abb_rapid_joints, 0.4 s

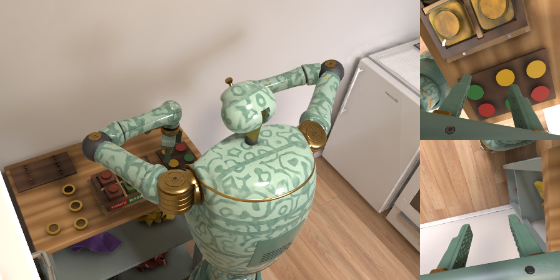R joints 122 56 -125 131 -112 83 -133, 363 -238 992, 1 1 -100, 0 100 1, 53. L joints 90 28 -90 114 118 -109 -3, 398 80 978, 0 1 -100, 83 -56 -1, 53. Torso joints 348. Base. Camera -609 646 2238, 56 -42 -71, -51 -85 10
T_ROB_R: MoveAbsJ [121.5,55.9,-124.8,131.1,-112.4,83.2,-133.4], vmax, fine, tool0;
T_ROB_R: g_MoveTo 52.6;
T_ROB_L: MoveAbsJ [89.5,28.2,-89.9,113.7,118.4,-109.3,-3.3], vmax, fine, tool0;
T_ROB_L: g_MoveTo 53.0;
Set_torso [347.6];
Set_base [0.0,0.0,0.0];

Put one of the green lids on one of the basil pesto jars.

T_ROB_R: MoveAbsJ [121.4,55.9,-124.8,131.0,-112.4,83.0,-133.3], vmax, fine, tool0;
T_ROB_L: MoveAbsJ [85.5,12.0,-91.2,98.5,112.8,-106.8,-3.2], vmax, fine, tool0;
Set_base [0.1,0.1,0.0];
